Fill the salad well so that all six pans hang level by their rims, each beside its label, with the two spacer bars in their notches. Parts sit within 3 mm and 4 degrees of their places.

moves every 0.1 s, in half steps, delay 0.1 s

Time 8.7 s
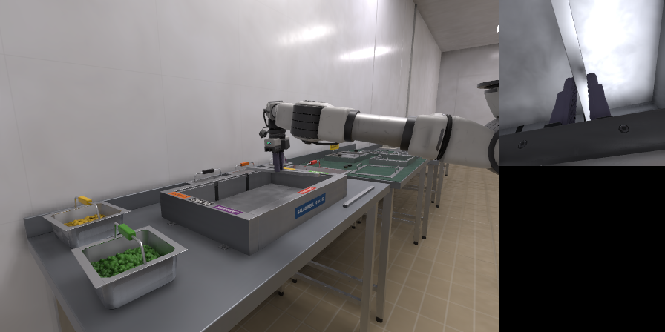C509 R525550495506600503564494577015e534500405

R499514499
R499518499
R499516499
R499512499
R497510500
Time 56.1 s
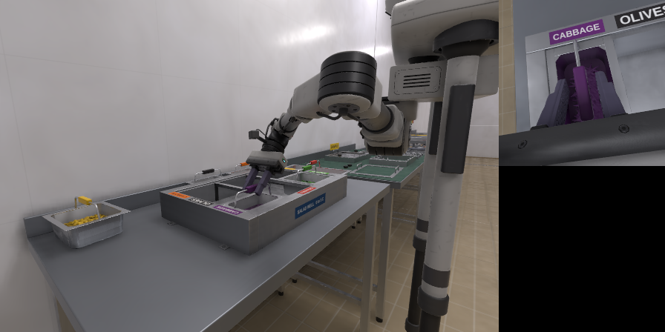C509 R497550423455573449425500566040e540485367

hold
hold
R502480504
R504460510
R503438520
R498430534
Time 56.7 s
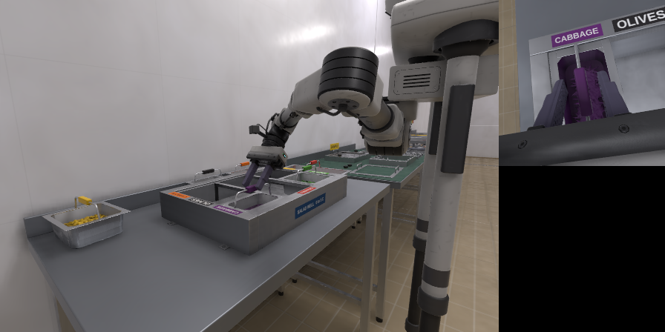C509 R498545424455573449425500566040e541483368

R486438555501500499500
R472458573
R458480593
R449494603
R444498610
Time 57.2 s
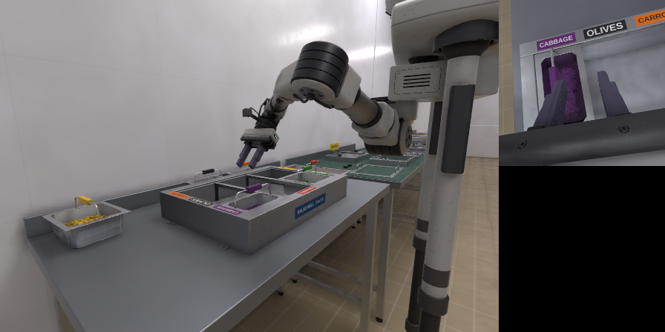C509 R492534441456574449425501566040e532477380

R446500609501498499500
R446500609
R444500607
R443500609
R444502610e466522605
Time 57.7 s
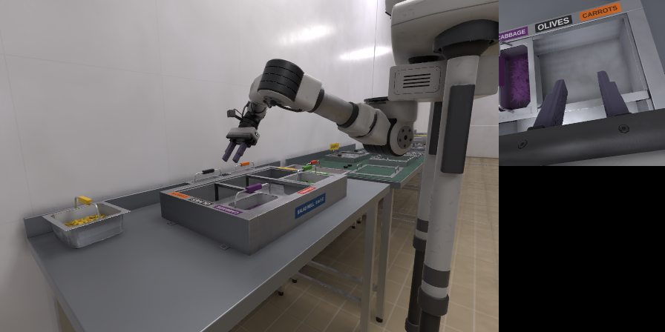C509 R477534471457574448424502565040e514478413

R444502610503500500500
R444502607
R444500607
R443502609501502501500
R443502609
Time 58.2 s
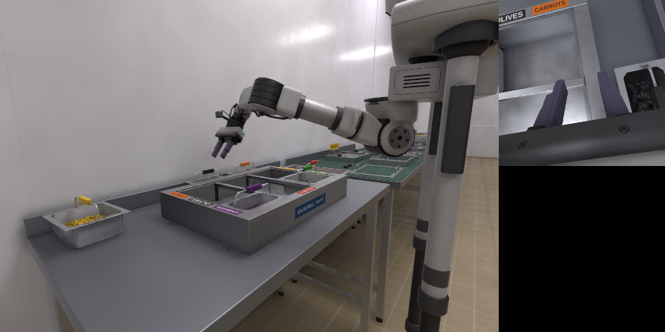C509 R465534495458575448424502565040e510483435

R444504605503500500500
R454514589
R462530572
R471546547
R481554526
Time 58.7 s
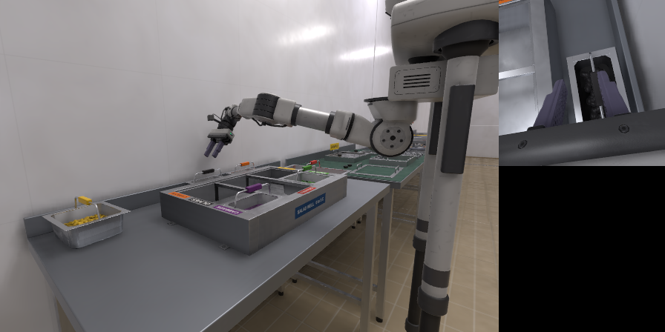C509 R454538518459575449424502564040e513490463

R490548510
R496532502
R499516499
R499506499
hold
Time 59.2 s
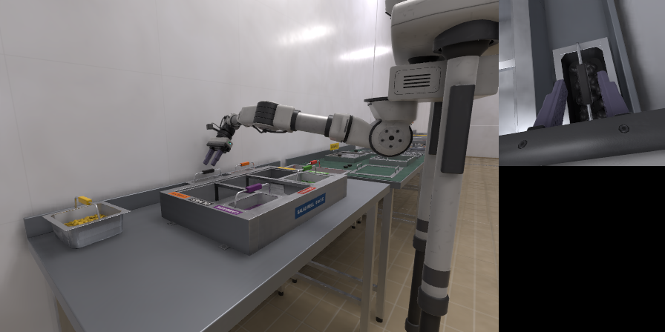C509 R452547520458575449424501565040e513496467

hold
R497512497
R493526493
R490538490
R490540490
R491536492
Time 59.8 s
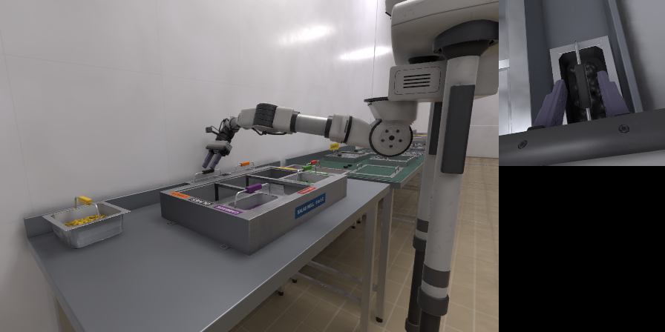C509 R451552519458575449424501565040e512499466

R494528492
R496514496
R499506499
hold
R501500501500500500460
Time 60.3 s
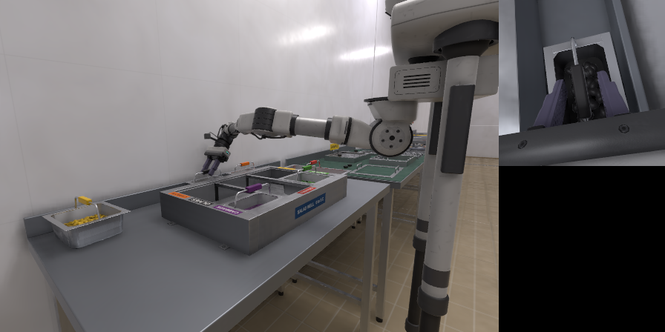C509 R449557517458575449424501565040e512501466

hold
hold
R500500500
hold
hold
hold
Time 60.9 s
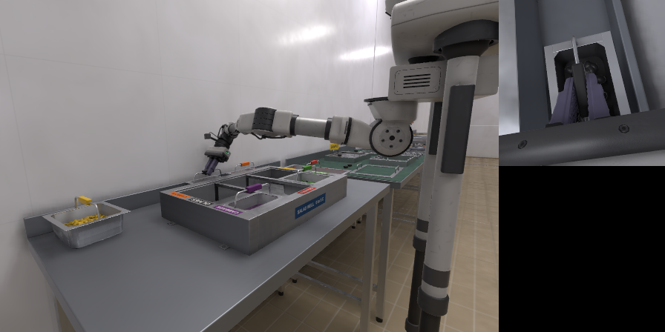C509 R450557518458575449424501565014e512501466

hold
R500482500
R500458500
R500424500
R503400497
R507400487
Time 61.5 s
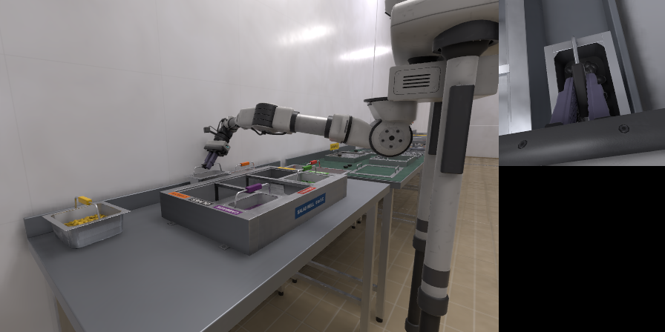C509 R449547517458575449424502565014e512497466

R511414471
R519440446
R528460424
R535480403500500500500
R539492393
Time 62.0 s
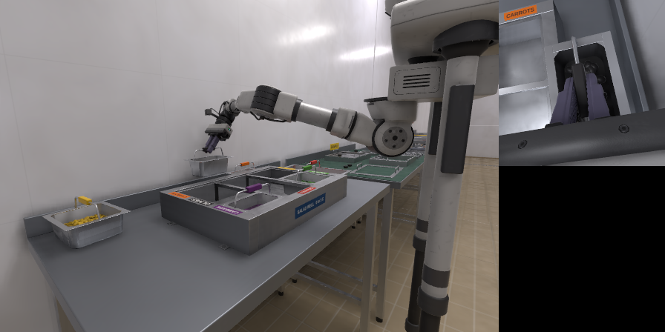C509 R454531506458575450424501565014e512485454

R540500386500500500500
R543500386e506484375
R543500386
R543500386
R541500384499500499500
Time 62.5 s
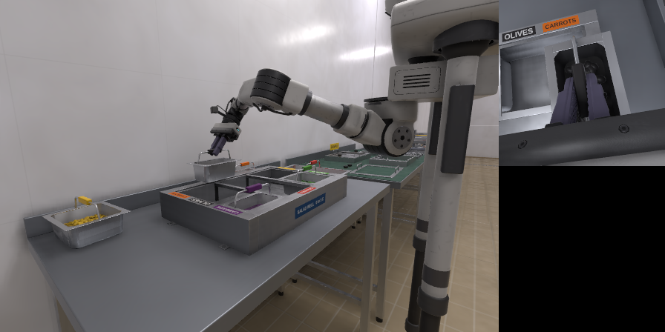C509 R465530475457576451425500566014e513479417

R541500384
R540500389500500500500
R539500396
R533500410
R528500427
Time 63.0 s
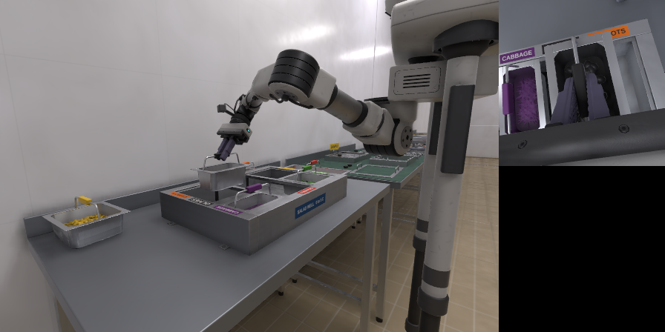C509 R473530451457576451425500566014e522476396

R519500451
R511498471
R504498487
hold
hold
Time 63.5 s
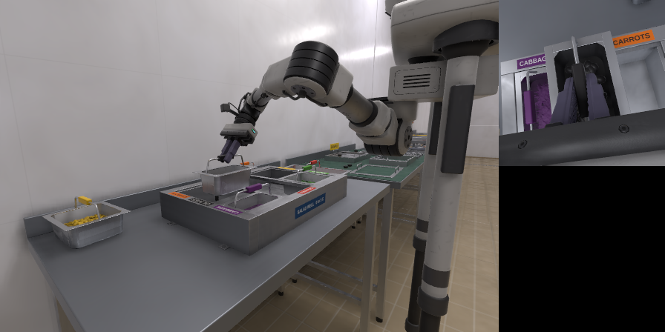C509 R477530442457576451425500566014e529475385

R501510501
R501526501500502500500
R501542501
R500552503
R500556503
R500554503499500499500
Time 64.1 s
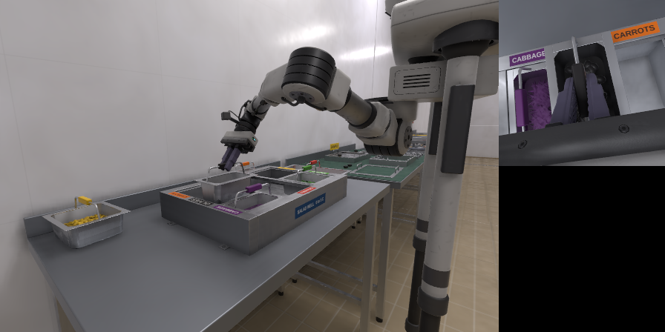C509 R477538442457576451425500566014e527479385

R501542501
R503532503
R500522503
R500516503
R499510499
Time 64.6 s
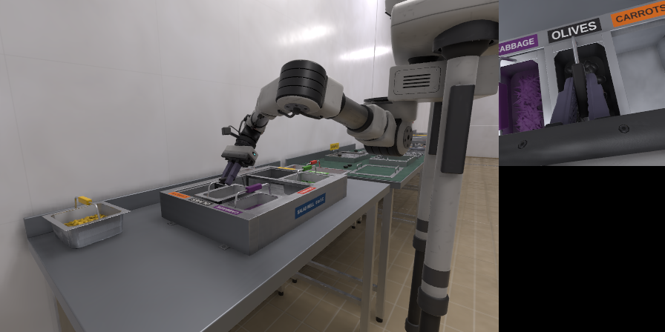C509 R477549443457576451425501567014e524484386

R498506496
R500502492
R501500490
R501500490
R501500490
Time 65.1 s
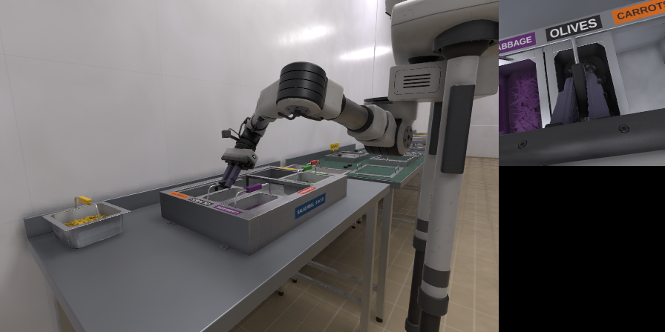C509 R477550442457576451426500567014e524484385

R500502494
hold
R499502499
hold
hold
R497502497500500500526
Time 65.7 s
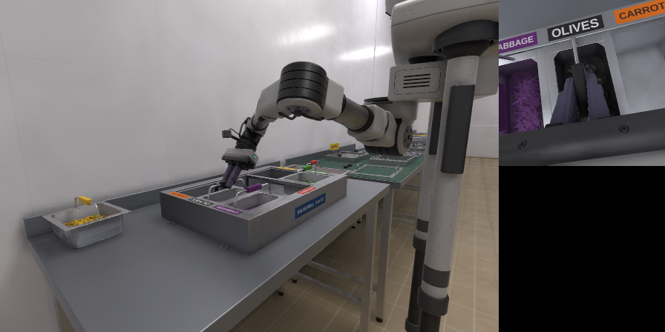C509 R477550442457576451425501566014e524484385

R497500497
hold
hold
hold
hold
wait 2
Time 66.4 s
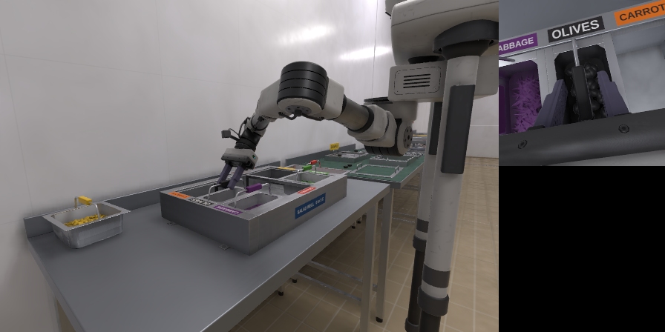C509 R477550441457576451425501566040e524484385

hold
R503488503
R506474506
R509460508
R510456510
R509458511
R507466507
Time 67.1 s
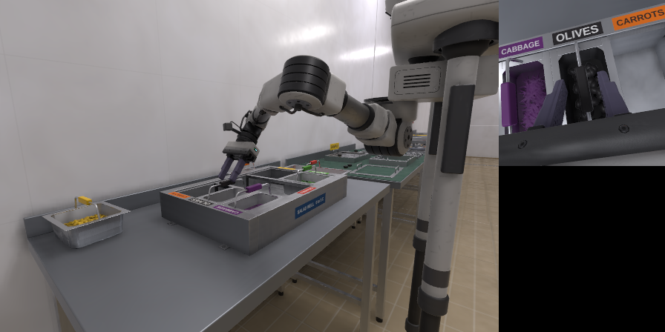C509 R478544443457576451425500567040e525481386

R504482504
hold
hold
hold
B500503500
B501508500
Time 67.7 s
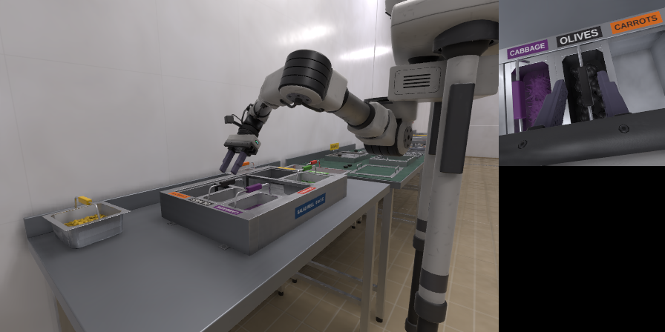C509 R479539444457576451425501566040e526479386

B502514500
R499500499 B503519500
B504524500
B505529500
B506534500
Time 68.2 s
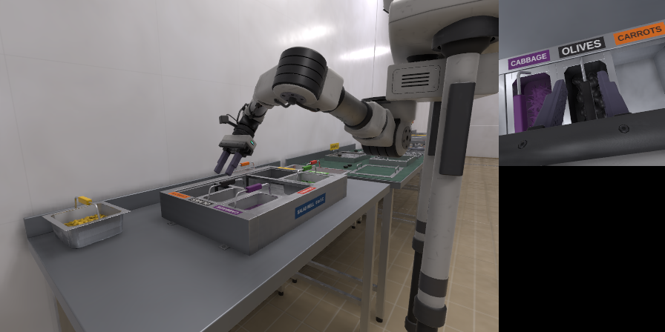C509 R475539438457576451425501566040e521479381

B507537500
B507540500
B507543500
B507545500
B508546500
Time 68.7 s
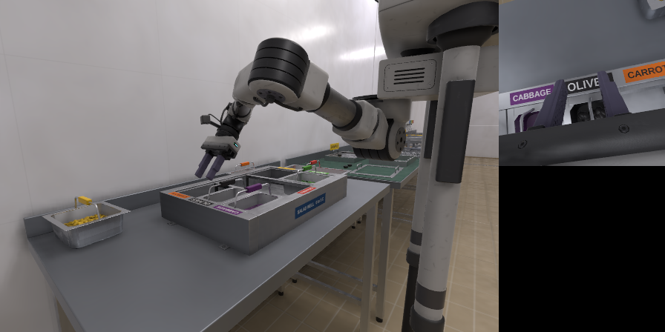C509 R461539422457576451425501566040e506479363

B508547500
B508547500
B508545500
B508543500
B507541500
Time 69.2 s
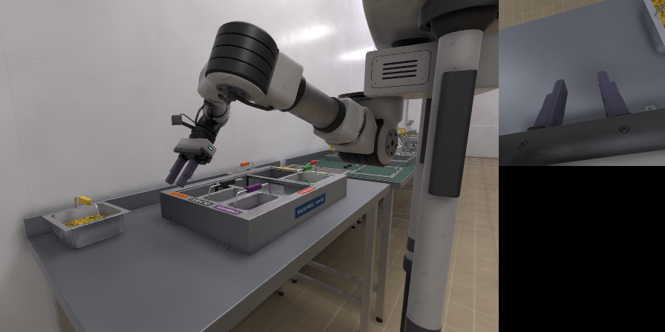C509 R447539406457576451425501566040e494479348

B506538500
B506534500
B505530500
B504525500
B503520500
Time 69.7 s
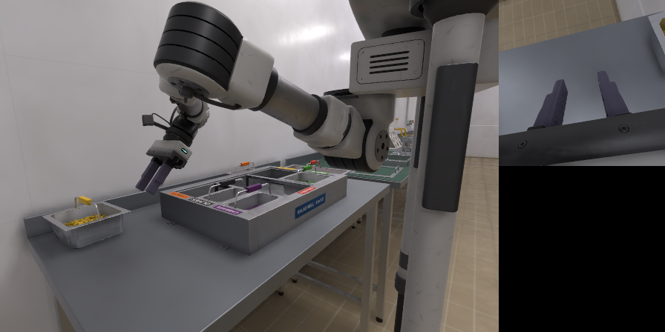C509 R434539391457576451425501566040e480479332

B503514500
B502509500
hold
hold
hold
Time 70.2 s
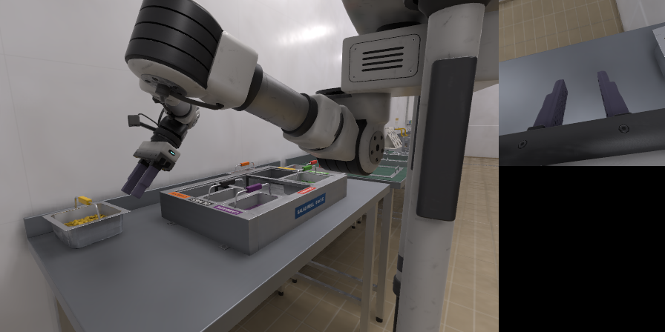C509 R430539387457576451425501566040e477479329

hold
hold
hold
hold
R492502506500508500500
R479502513500516500500
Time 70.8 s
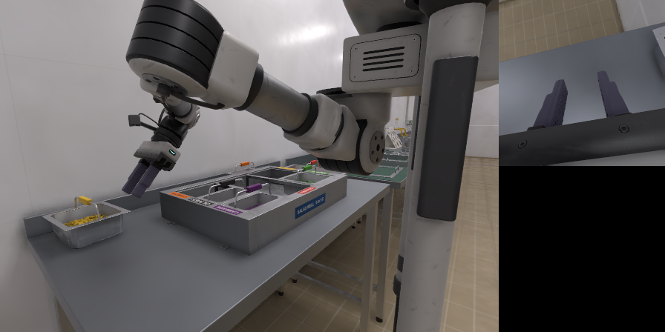C509 R431539387457576451425501567040e477479329

R464504523500528500500
R450506532500540500500
R439510538499550501500
R433510544499556501500
R430510547500558503500
